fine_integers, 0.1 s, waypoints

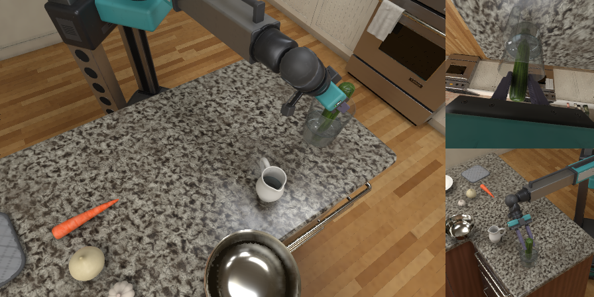R 847 -377 152, 51 50 -70, -71 71 -1, 43. Camera 688 -953 683, -15 52 -84, 95 31 2
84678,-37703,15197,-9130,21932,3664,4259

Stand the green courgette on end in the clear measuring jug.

84645,-37679,15190,-9065,21921,3674,3285
